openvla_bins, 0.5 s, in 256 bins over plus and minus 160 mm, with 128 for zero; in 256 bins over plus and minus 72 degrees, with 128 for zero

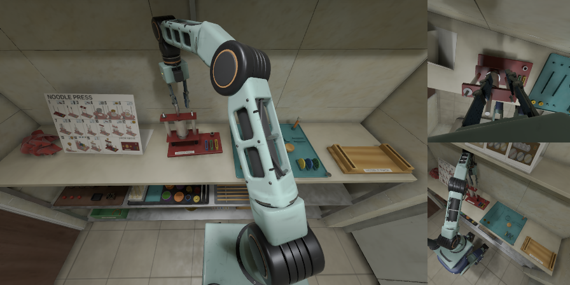R -150 -176 665, 2 67 74, 86 -39 33, 37. Base. Camera 617, 0 -65 -76

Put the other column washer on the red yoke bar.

215 141 160 125 140 140 68 128 128 128
